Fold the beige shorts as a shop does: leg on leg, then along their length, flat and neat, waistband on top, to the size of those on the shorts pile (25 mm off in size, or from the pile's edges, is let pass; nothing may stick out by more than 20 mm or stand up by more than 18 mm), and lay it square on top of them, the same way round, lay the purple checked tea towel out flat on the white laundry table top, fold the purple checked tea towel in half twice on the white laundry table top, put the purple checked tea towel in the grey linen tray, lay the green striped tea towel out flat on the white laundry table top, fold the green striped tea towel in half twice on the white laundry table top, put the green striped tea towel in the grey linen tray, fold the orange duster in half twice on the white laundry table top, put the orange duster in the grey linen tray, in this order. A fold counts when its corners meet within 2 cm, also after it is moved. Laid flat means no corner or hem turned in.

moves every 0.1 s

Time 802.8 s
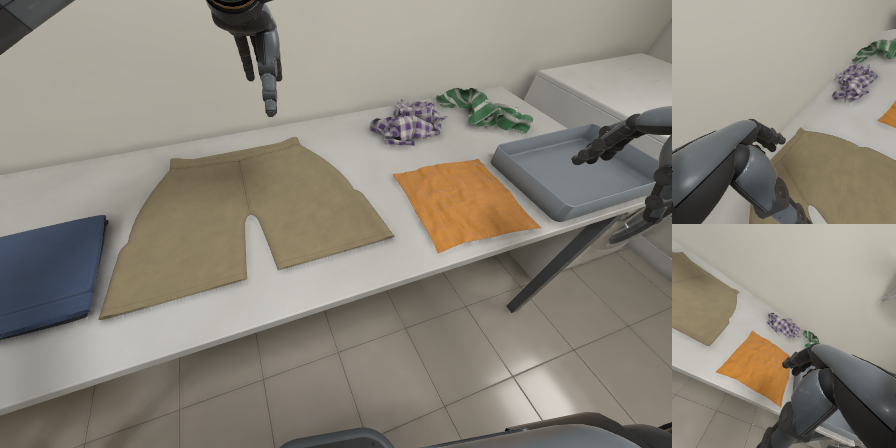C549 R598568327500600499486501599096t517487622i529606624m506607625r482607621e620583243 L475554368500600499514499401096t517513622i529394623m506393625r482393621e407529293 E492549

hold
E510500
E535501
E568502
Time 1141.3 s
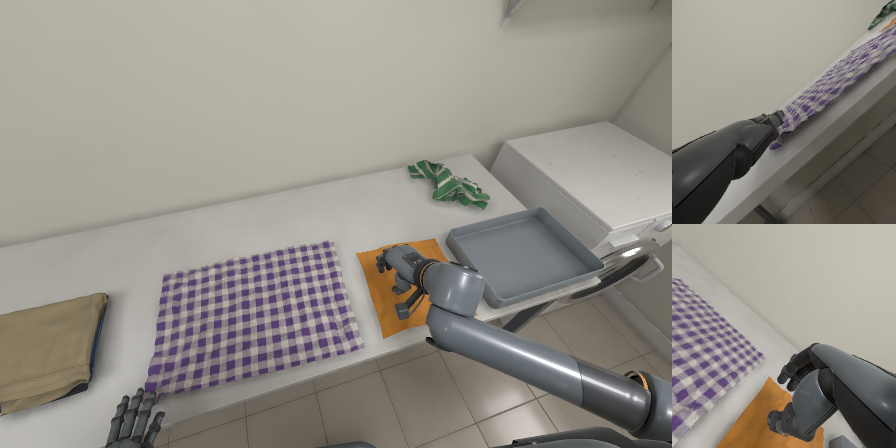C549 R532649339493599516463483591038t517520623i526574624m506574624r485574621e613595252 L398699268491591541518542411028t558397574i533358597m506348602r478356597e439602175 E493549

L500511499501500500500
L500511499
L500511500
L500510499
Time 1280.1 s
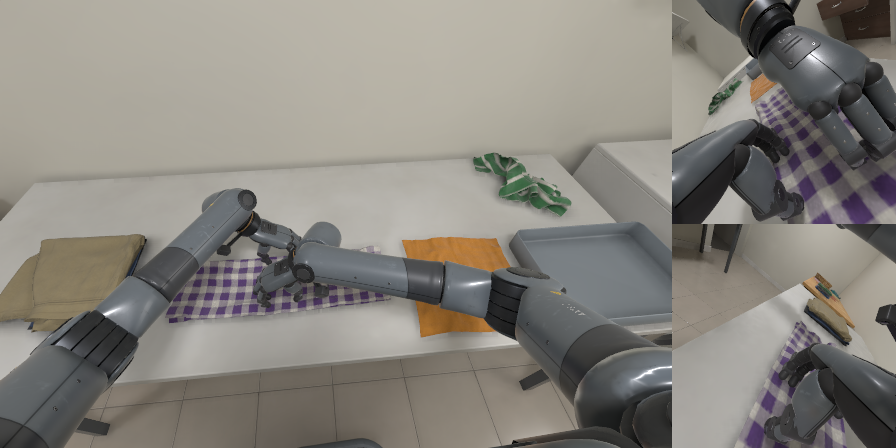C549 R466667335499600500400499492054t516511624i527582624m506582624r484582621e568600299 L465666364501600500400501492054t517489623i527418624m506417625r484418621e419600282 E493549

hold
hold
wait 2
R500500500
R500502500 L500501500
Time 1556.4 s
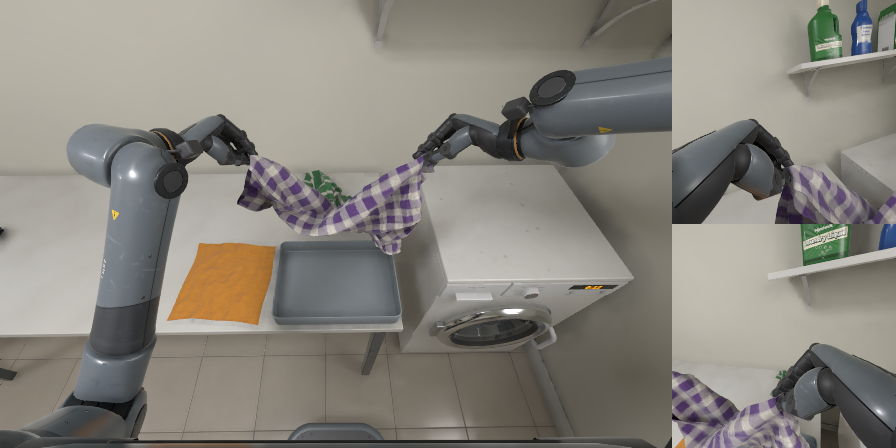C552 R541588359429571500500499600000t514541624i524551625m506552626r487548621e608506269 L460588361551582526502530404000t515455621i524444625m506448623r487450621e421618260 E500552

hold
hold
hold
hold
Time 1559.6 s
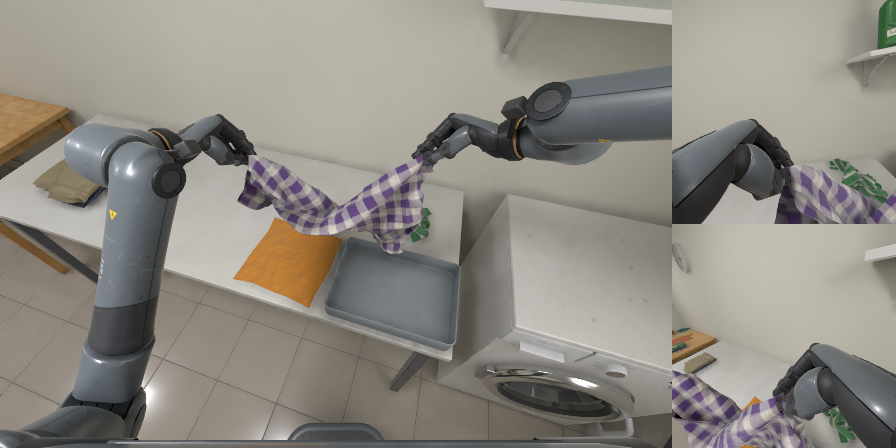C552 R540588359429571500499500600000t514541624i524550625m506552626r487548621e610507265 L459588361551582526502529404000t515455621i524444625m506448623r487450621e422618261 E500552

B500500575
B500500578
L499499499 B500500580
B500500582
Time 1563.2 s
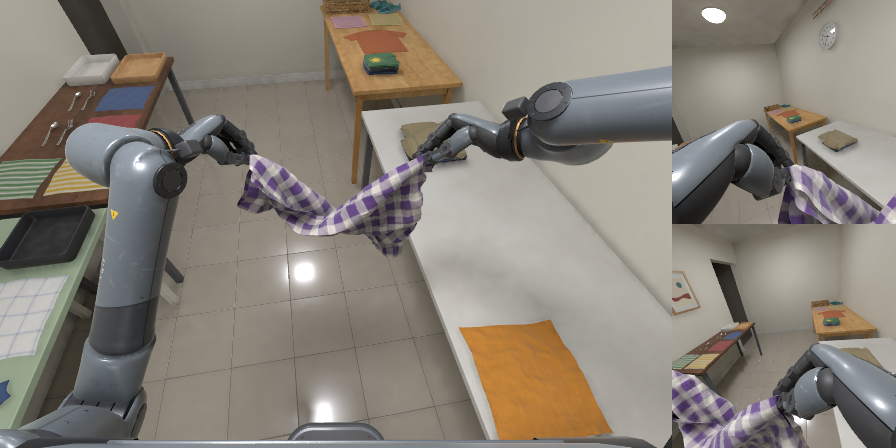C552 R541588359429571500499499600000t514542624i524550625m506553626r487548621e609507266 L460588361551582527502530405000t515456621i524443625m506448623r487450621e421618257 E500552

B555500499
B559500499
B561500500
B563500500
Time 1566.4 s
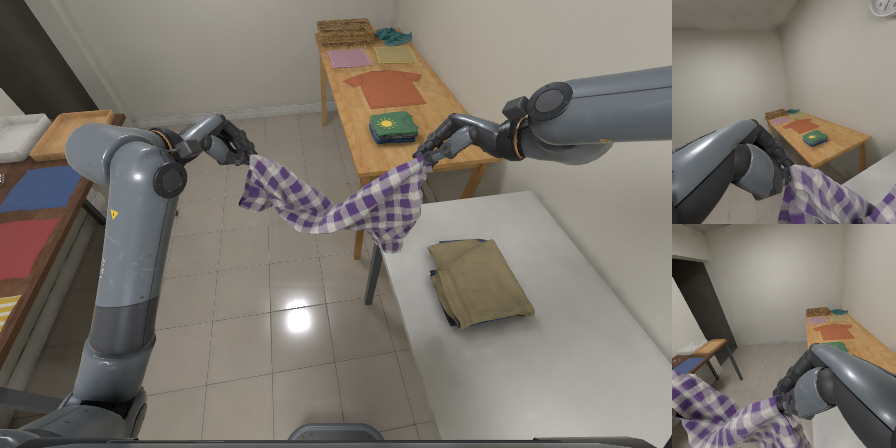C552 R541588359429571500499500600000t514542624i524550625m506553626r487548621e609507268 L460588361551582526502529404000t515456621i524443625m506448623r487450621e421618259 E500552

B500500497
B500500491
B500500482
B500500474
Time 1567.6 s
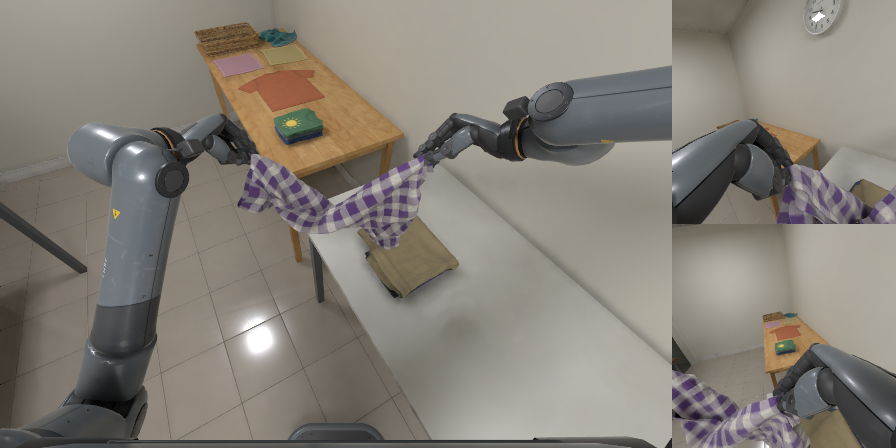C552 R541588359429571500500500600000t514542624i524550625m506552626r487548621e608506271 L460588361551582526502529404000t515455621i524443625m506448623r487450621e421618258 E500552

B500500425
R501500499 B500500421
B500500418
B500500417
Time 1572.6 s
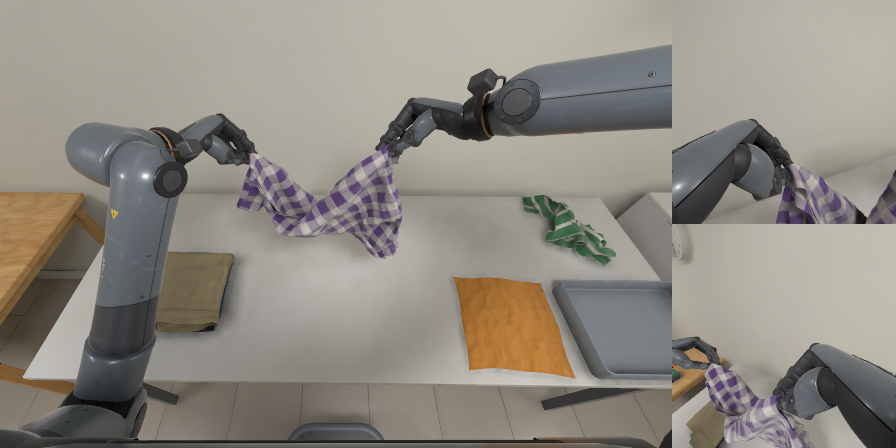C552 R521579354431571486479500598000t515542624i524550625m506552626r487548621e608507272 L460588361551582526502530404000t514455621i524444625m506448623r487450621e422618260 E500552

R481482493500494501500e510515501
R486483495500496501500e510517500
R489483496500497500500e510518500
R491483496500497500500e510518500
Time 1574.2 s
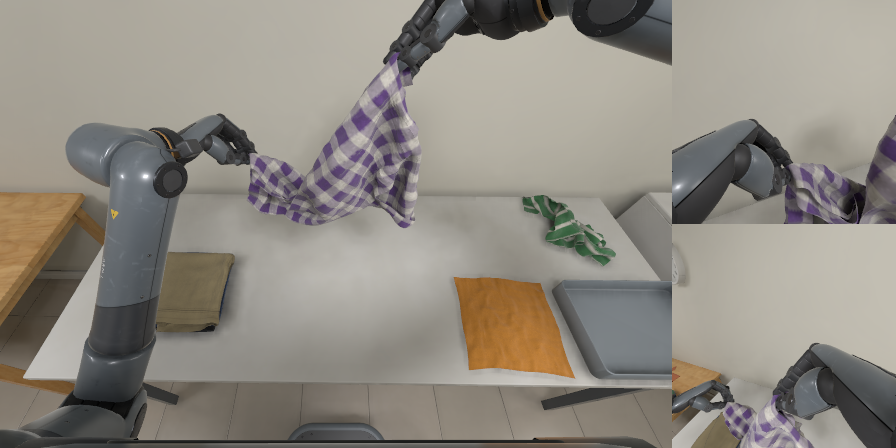C552 R522543354429570493491500600000t515542624i524550625m506552626r487548621e620531268 L460588361551582526502530404000t514455621i524444625m506448623r487450621e421618260 E500552

R513483502500507500500e502505497
R511485502500506500500e502505498
R509488502500505500500e501503499
R507492501500504500500e501502499
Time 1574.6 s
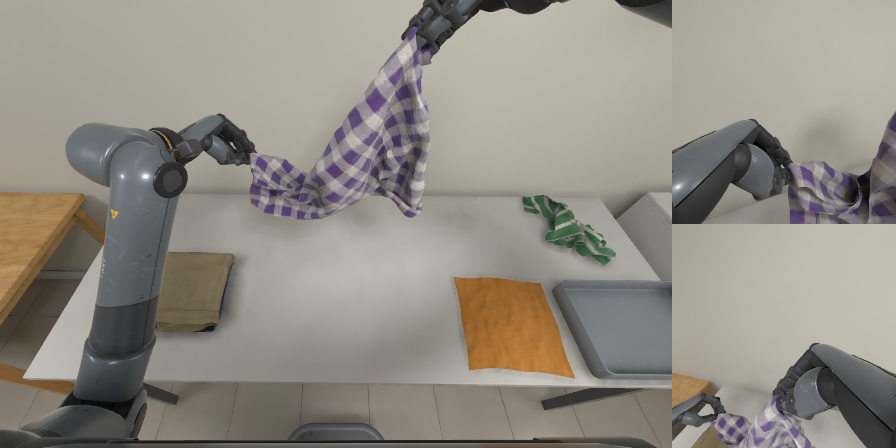C552 R526537355429570500500500600000t515542624i524550625m506552626r487548621e620533267 L460588361551582526502530404000t514455621i524444625m506448623r487450621e421618260 E500552

R504495500e501502499
R501498499500501500500
R500499500
hold
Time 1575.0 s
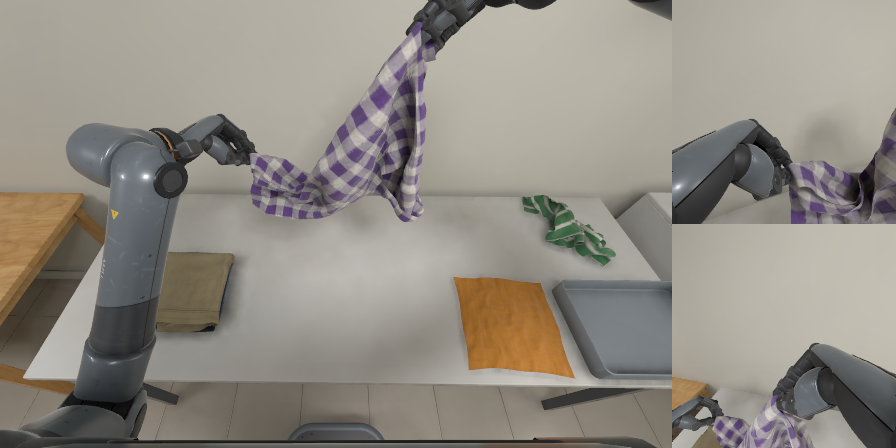C552 R527536355429570501501500600000t515542624i524550625m506552626r487548621e621533267 L460588361551582526502530404000t514455621i524444625m506448623r487450621e421618260 E500552

hold
hold
hold
hold
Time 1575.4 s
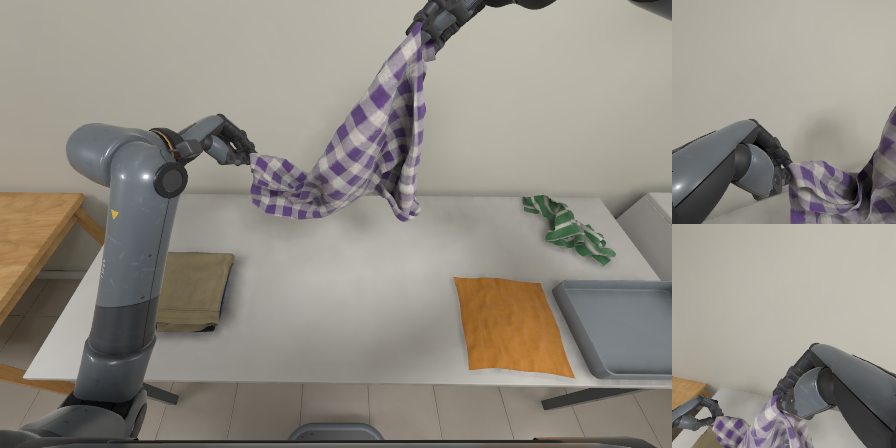C552 R527536355429570501501500600000t515542624i524550625m506552626r487548621e621533267 L460588361551582526502530404000t514455621i524444625m506448623r487450621e421618260 E500552

R501500499
hold
hold
R500499500
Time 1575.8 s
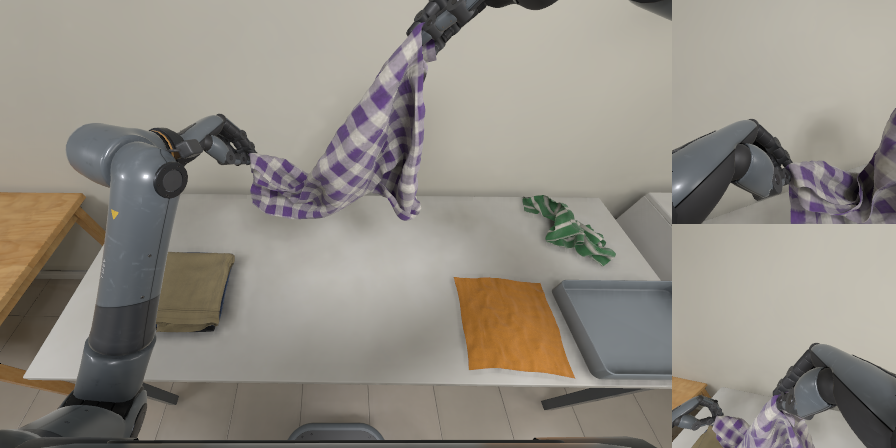C552 R527536355429570501501500600000t515542624i524550625m506552626r487548621e621533267 L460588361551582526502530404000t514455621i524444625m506448623r487450621e421618260 E500552

hold
hold
L503505499
L507512498
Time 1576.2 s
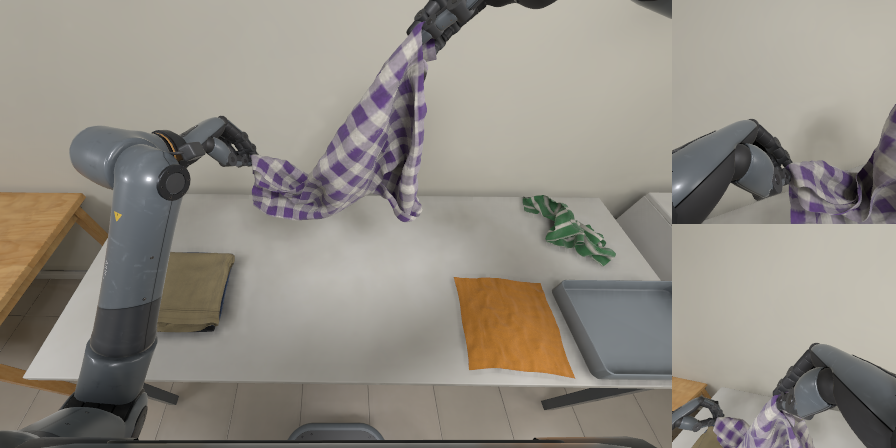C552 R527536355429570501501500600000t515542624i524550625m506552626r487548621e621533267 L461590361551582526502529404000t514455621i524444625m506448623r487450621e422618259 E500552

L511519497
L515524496
L516526496
L516527497
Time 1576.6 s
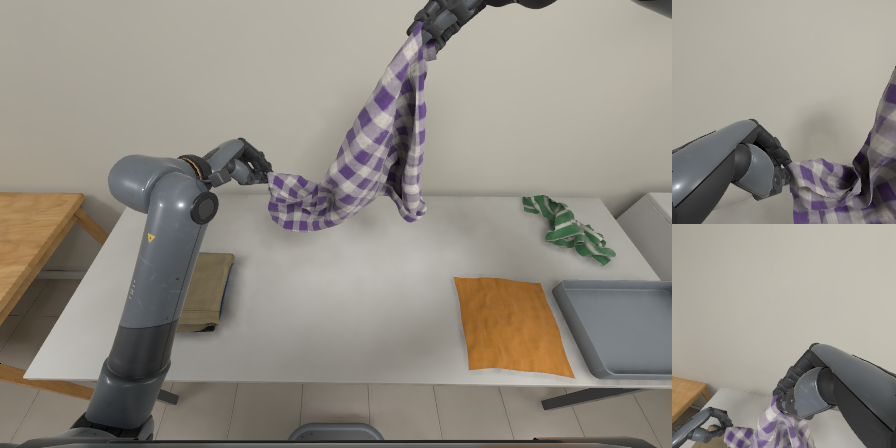C552 R527536355429570501501500600000t515542624i524550625m506552626r487548621e621533267 L467600359551582527502530405000t514455621i524444625m506448623r487450621e425621252 E500552

R500500500 L516527497
L516527497
L515527497
L515527496
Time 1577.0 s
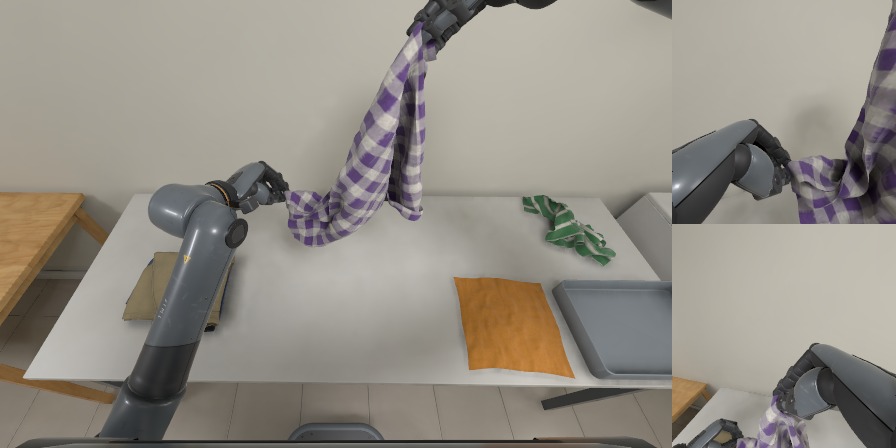C552 R527536355429570501501500600000t515542624i524550625m506552626r487548621e621533267 L474612358551582527502530405000t514455621i524444625m506448623r487450621e429623246 E500552

L516526496e505502487
L516526497e496500491
L515526497498500498500e497500492
L514527498497500495500
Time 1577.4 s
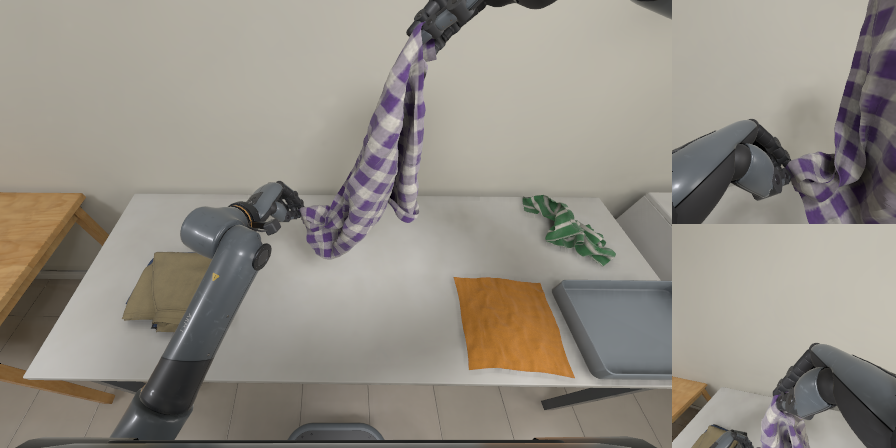C552 R527536355429570501501500600000t515542624i524550625m506552626r487548621e621533267 L480623357552581526503528404000t514455621i524444625m506448623r487450621e429623241 E500552

L514527498496499493500e506501492
L515527497496499493500e498500495
L515527498496499494500e499500496
L514527498496499494500e505501497
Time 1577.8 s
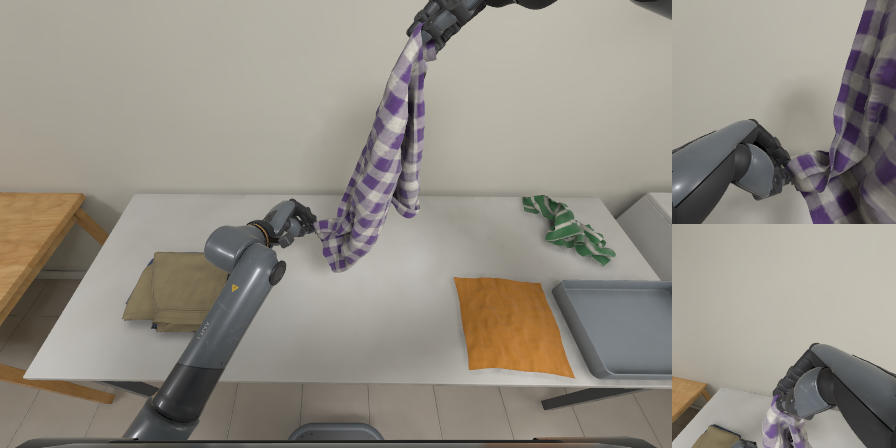C552 R527536355429570501501500600000t515542624i524550625m506552626r487548621e621533267 L488636356561577521507521402000t514455621i524444625m506448623r487450621e430624239 E500552

L514526498496499493500e500500498
L514526498496499493500e498500500
L513524498497499494500e503501500
L512521498497499495500
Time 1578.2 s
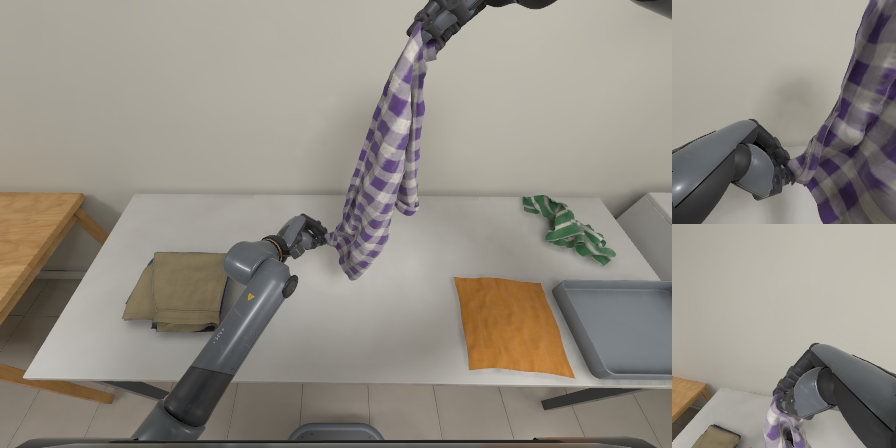C552 R527536355429570501501500600000t515542624i524550625m506552626r487548621e621533267 L494647355568571518510515402000t514455621i524444625m506448623r487450621e431624238 E500552

L508515499498499496500
L505510499499500498500e499499502
L503506499499500499500e496499502
hold
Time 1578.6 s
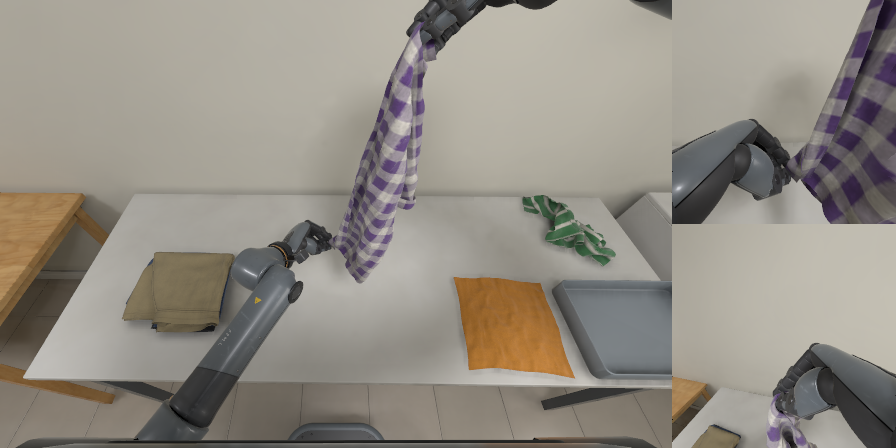C552 R527536355429570501501500600000t515542624i524550625m506552626r487548621e621533267 L496651354570569516511512401000t514455621i524444625m506448623r487450621e432624239 E500552

hold
L499499500
hold
hold
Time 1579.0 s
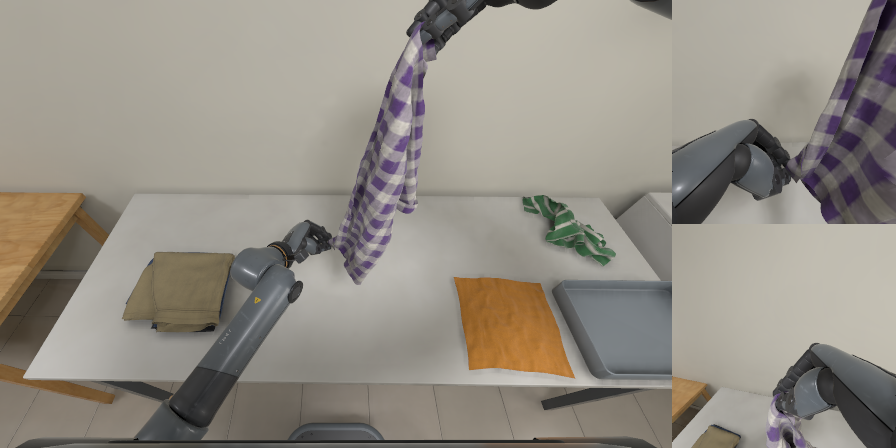C552 R527536355429570501501500600000t515542624i524550625m506552626r487548621e621533267 L496651354570570516511512401000t514455621i524444625m506448623r487450621e432624239 E500552

hold
L501500500
hold
hold
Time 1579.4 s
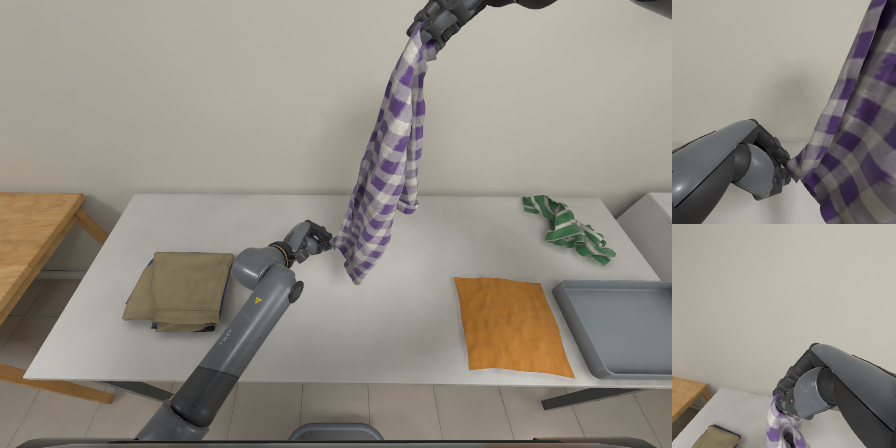C552 R527536355429570501501500600000t515542624i524550625m506552626r487548621e621533267 L496651354570570516511512401000t514455621i524444625m506448623r487450621e432624239 E500552

hold
hold
Lt505480491i499517493
Lt504489496i499511496m500502499r500498500
Lt503504501i500501499m500495501r499493500
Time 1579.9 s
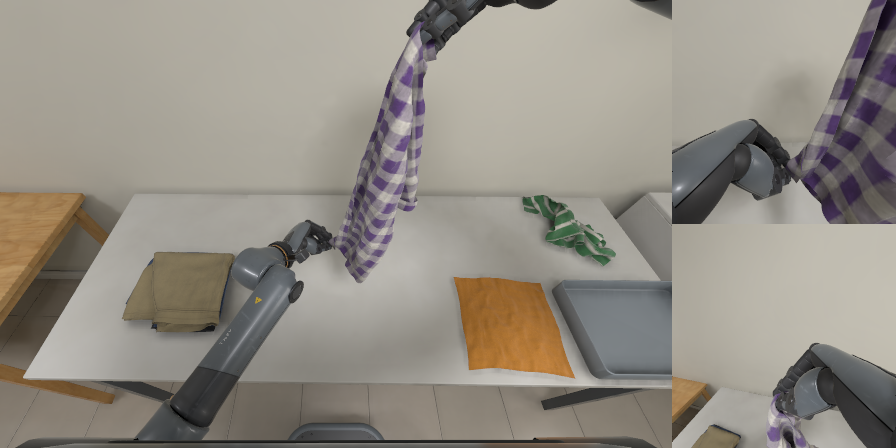C552 R527536355429570501501500600000t515542624i524550625m506552626r487548621e621533267 L496651354570570516511512401000t514455621i524443625m506448623r487450621e432624239 E500552

L499500500t502511502i500497499m500492501
Lt503512503i500496500r499493500
Lt502511502r499494500
Lt501504501
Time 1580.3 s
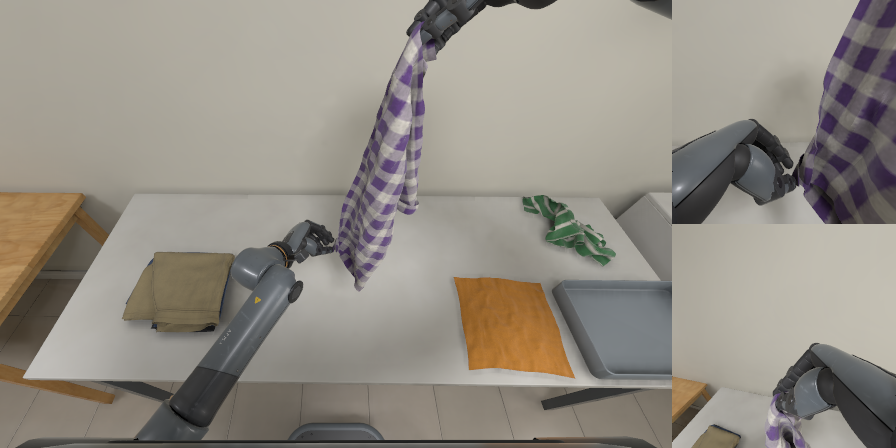C552 R527536355429570501501500600000t515542624i524550625m506552626r487548621e621533267 L496651354570570516511512401010t517467624i525440625m506440624r486442621e432624239 E500552

Lr500498500
Lt499502500i500497500m500497500r500496500
L499500500
Li500497500m500496500r500496500
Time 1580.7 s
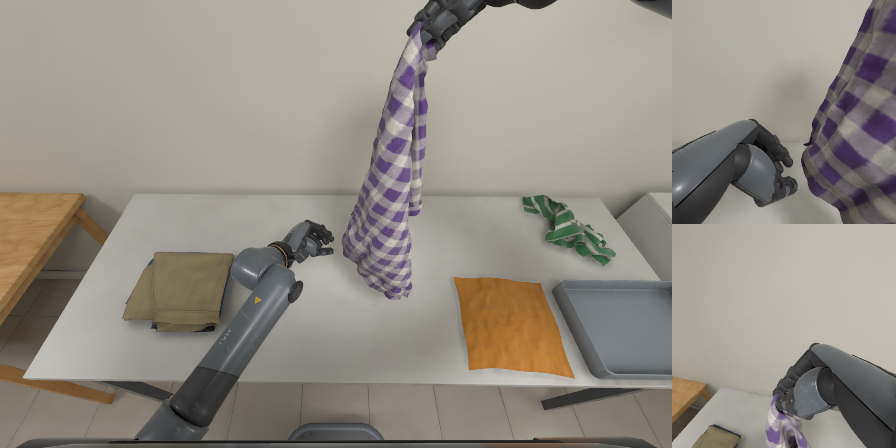C552 R527536355429570501501500600000t515542624i524550625m506552626r487548621e621533267 L496651354570570516511512401014t517469624i525438625m506438624r486438621e432624239 E500552

L498500500t500504500i500496500m500496500r500496500
L498500500t500503500
L498500500t500506500i501494500m500494501r499494500
L495498499t500502500i500498500m500498501r500498500
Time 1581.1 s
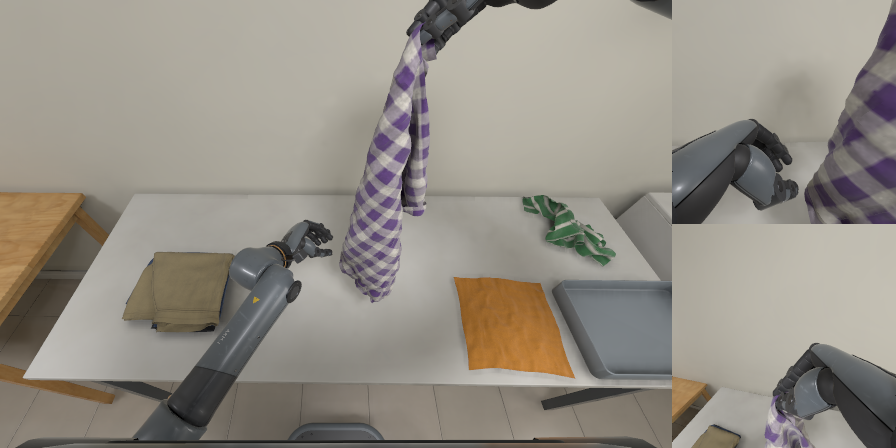C552 R527536355429570501501500600000t515542624i524550625m506552626r487548621e621533267 L495651355570570516511512401023t517473624i525433625m506433625r486433621e431624239 E500552

L490496498t500507500i501493500m500493500r499494500
L483494496t500502500i500498500m500498500r500498500
L473490494t500507500i501493500m500493500r499493500
L467489493t500501500i500499500m500499500r500499500
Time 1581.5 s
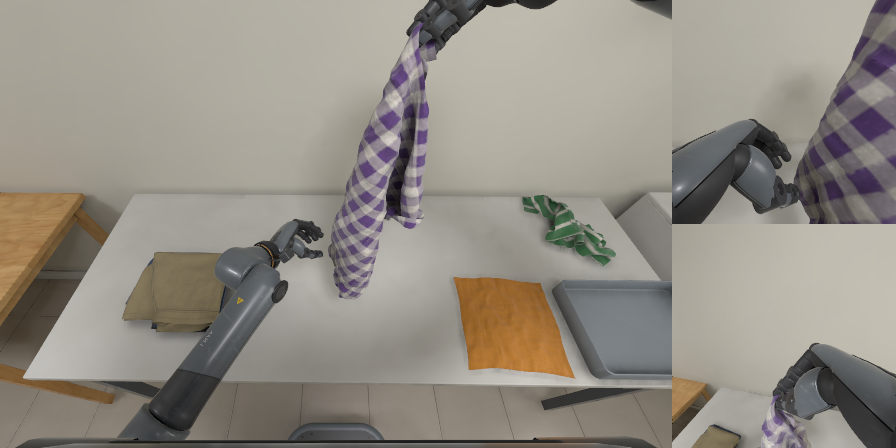C552 R527536355429570501501500600000t515542624i524550625m506552626r487548621e621533267 L487648353570570517511512401033t517478624i526428625m506428625r485428621e425622236 E500552

L466492492499501498500t500506500i501494500m500494500r499494500
L468496490498503494500t500502500i500499500m500499500r500499500
L470500489498504490500t500506500i501495500m500494500r499494500
L472501488497505488500t500502500i500499500m500499500r500499500
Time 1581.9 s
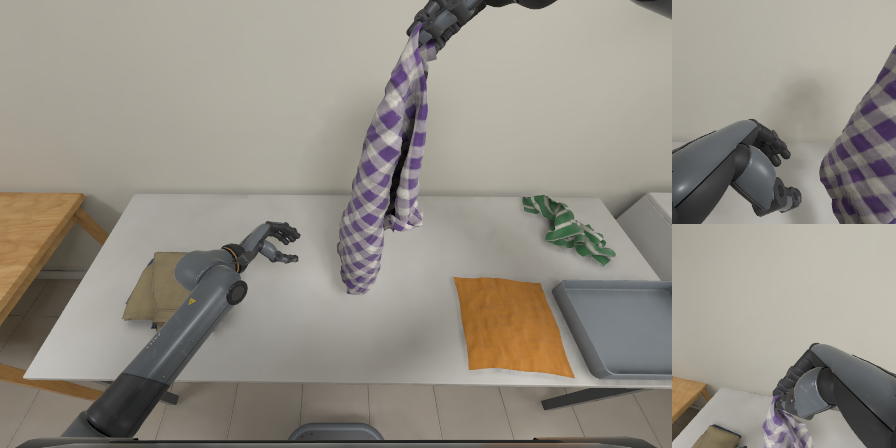C552 R527536355429570501501500600000t515542624i524550625m506552626r487548621e621533267 L474646349576564512509509401042t516482624i526424625m506424625r485424621e408615234 E500552

L472501486496506487500t500504500i500496500m500496500r500496500
R500500500500500499500 L474501485496506488500t500502500i500498500m500499500r500499500e458465505
L476502485496505489500t500503500i500497500m500497500r500497500e472473502
L481501486496504490500e486486497
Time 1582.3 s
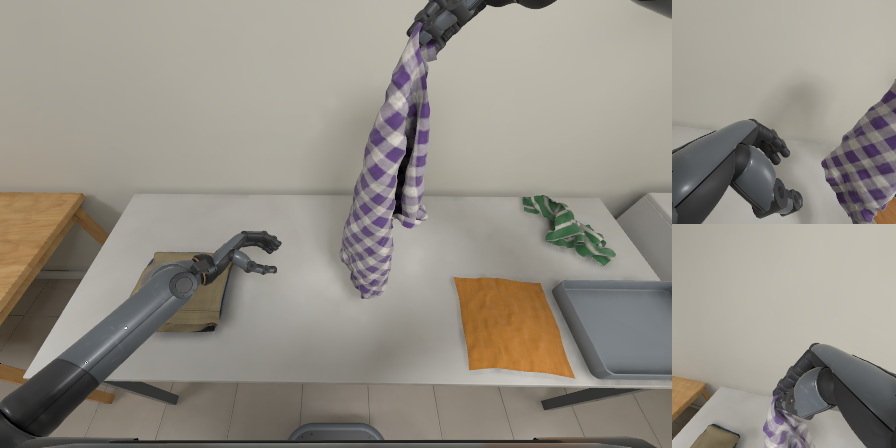C552 R527536355430571501501500600000t515542624i524550625m506552626r487548621e621533267 L463647342587550503502503400048t516486624i526421625m506421625r485421621e391602235 E500552

L487499489497503492500e497497494
L492499492499502494500e502502494
hold
L499500499499501499500
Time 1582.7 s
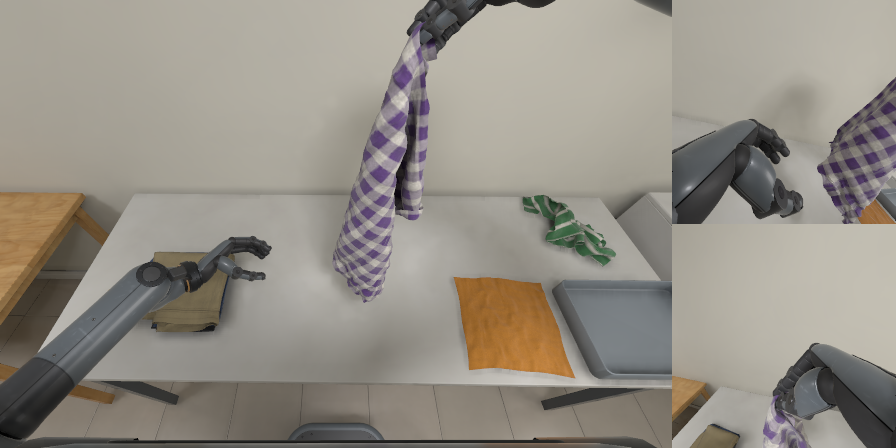C552 R527536355429571501501500600000t515542624i524550625m506552626r487548621e621533267 L458646339591543500499501400051t516487624i527420625m506419625r484419621e390601232 E500552

hold
L500500500500500500500
hold
hold
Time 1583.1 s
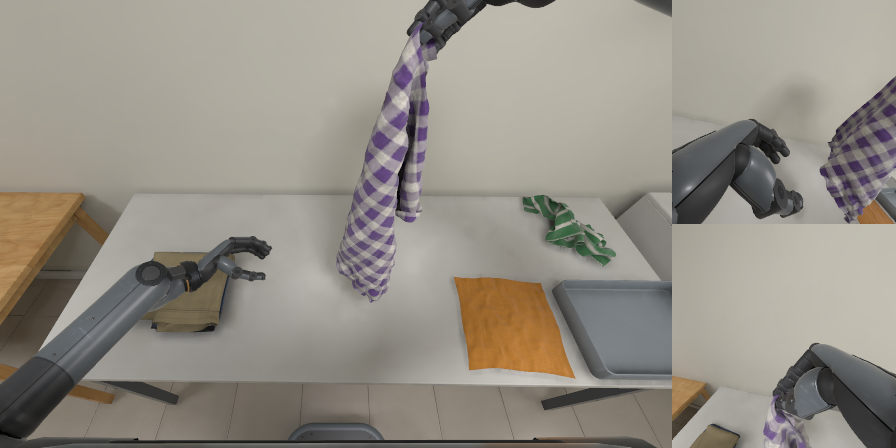C552 R527536355430571501501500600000t515542624i524550625m506552626r487548621e621533267 L458646339591542499499500400051t516487624i527420625m506419625r484419621e390601232 E500552

hold
hold
hold
hold
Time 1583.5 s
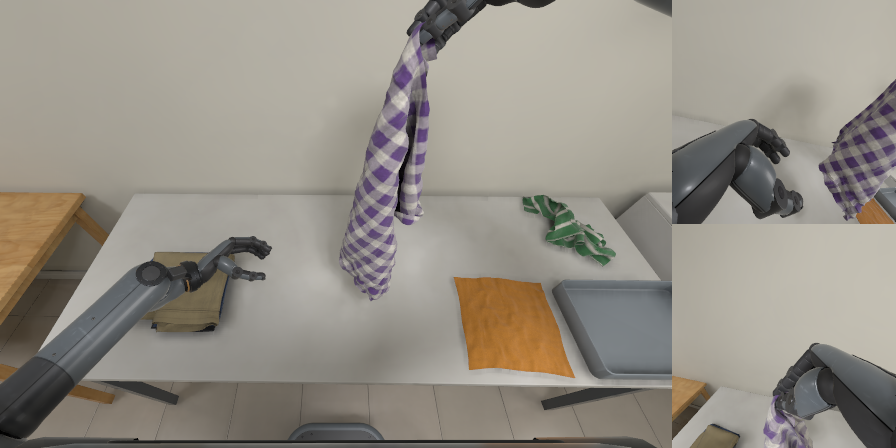C552 R527536355430571501501500600000t515542624i524550625m506552626r487548621e621533267 L458646339591542499499500400051t516487624i527420625m506419625r484419621e390601233 E500552

hold
hold
L500500500
hold
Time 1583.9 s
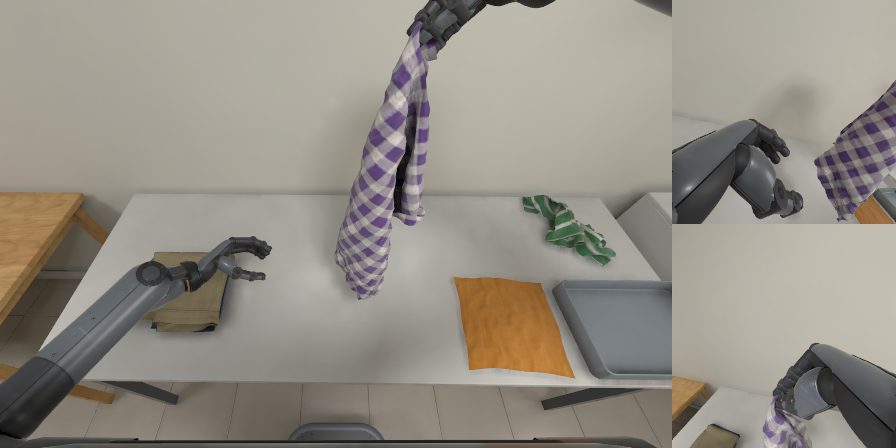C552 R527536355430571501501500600000t515542624i524550625m506552626r487548621e621533267 L458646339591542499499500400051t516487624i527420625m506419625r484419621e390601233 E500552

hold
hold
hold
hold
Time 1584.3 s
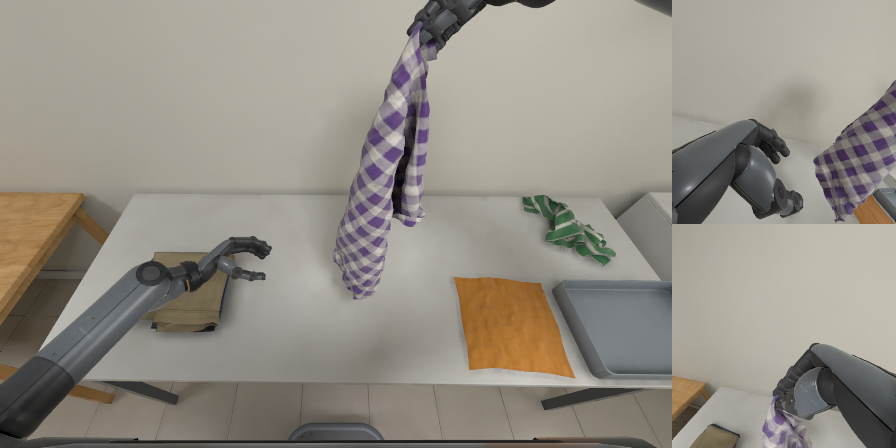C552 R527536355430571501501500600000t515542624i524550625m506552626r487548621e621533267 L458646339591542499499500400051t516487624i527420625m506419625r484419621e390601233 E500552

hold
hold
hold
hold
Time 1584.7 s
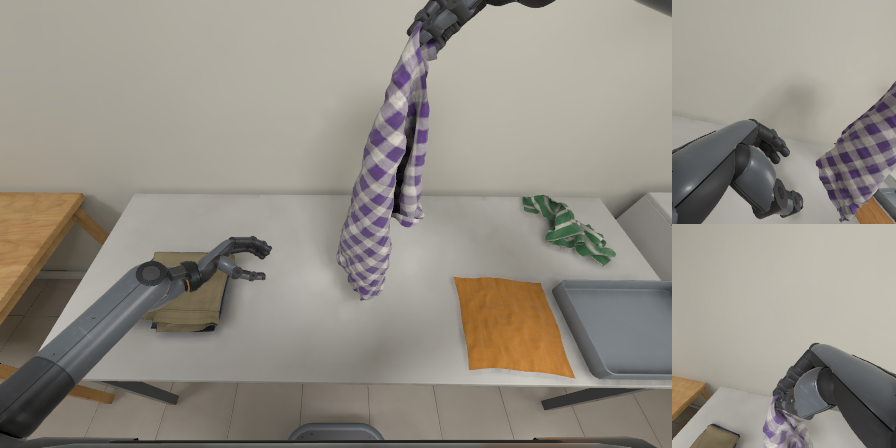C552 R527536355430571501501500600000t515542624i524550625m506552626r487548621e621533267 L458646339591542499499500400051t516487624i527420625m506419625r484419621e390601233 E500552

hold
hold
hold
hold
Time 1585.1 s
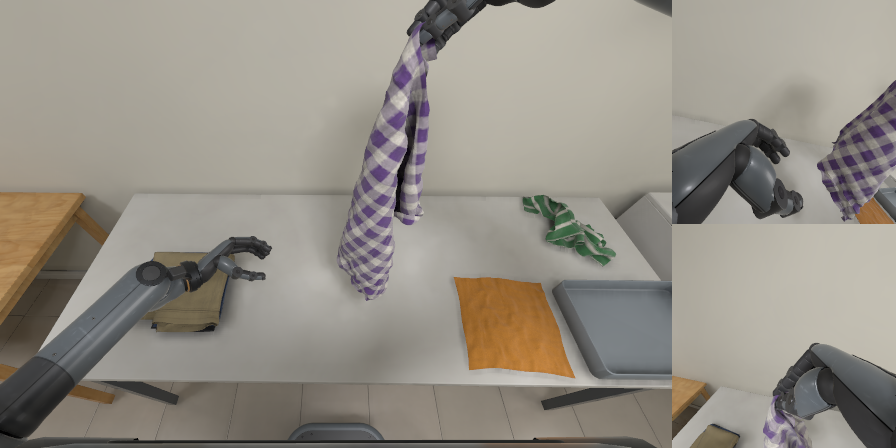C552 R527536355430571501501500600000t515542624i524550625m506552626r487548621e621533267 L458646339591542499499500400051t516487624i527420625m506419625r484419621e390601233 E500552

hold
hold
hold
hold
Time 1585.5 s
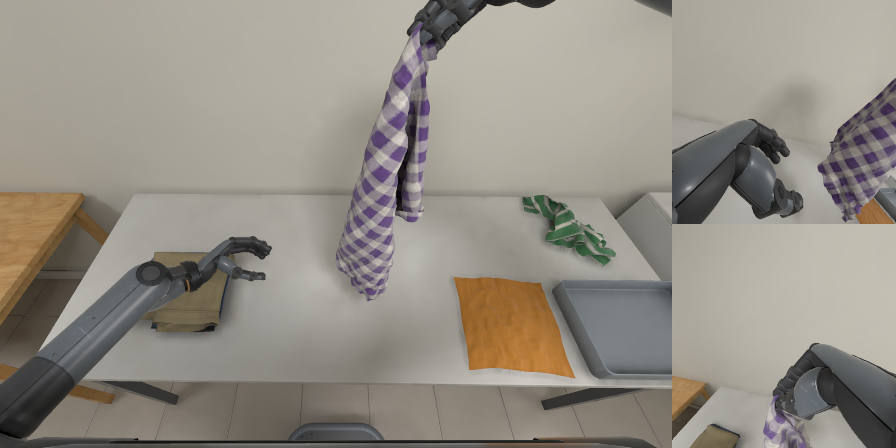C552 R527536355430571501501500600000t515542624i524550625m506552626r487548621e621533267 L458646339591542499499500400051t516487624i527420625m506419625r484419621e390601233 E500552

hold
hold
hold
hold
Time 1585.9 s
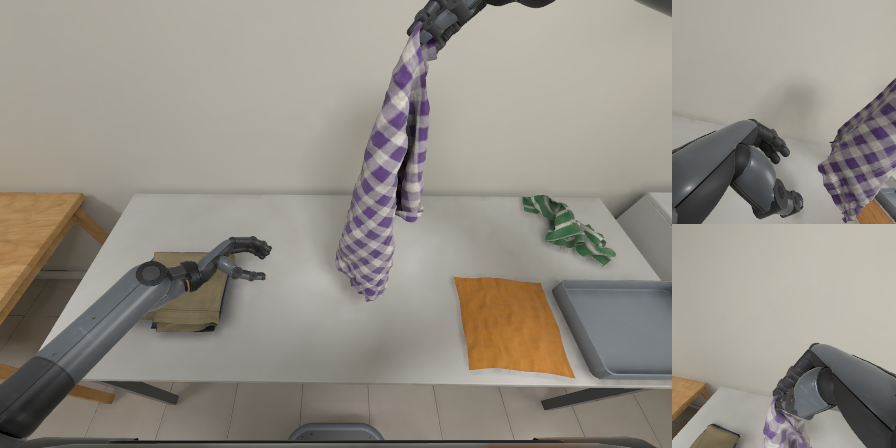C552 R527536355430571501501500600000t515542624i524550625m506552626r487548621e621533267 L458646339591542499499500400051t516487624i527420625m506419625r484419621e390601233 E500552

hold
hold
hold
hold
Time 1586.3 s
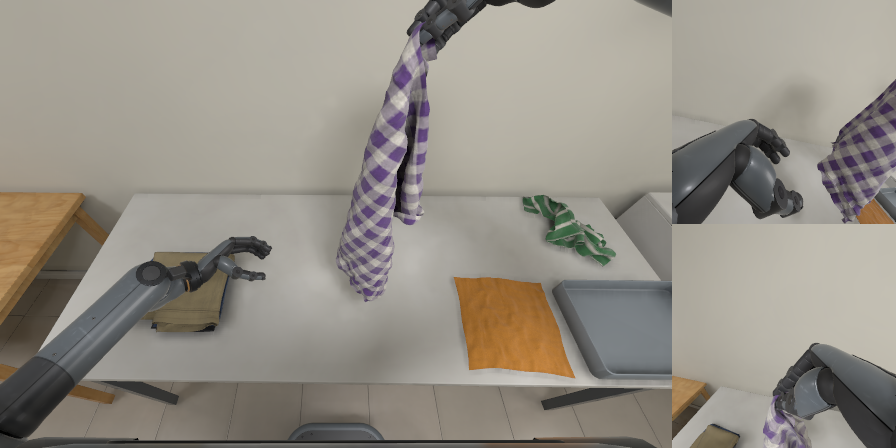C552 R527536355430571501501500600000t515542624i524550625m506552626r487548621e621533267 L458646339591542499499500400051t516487624i527420625m506419625r484419621e390601233 E500552

hold
hold
hold
hold
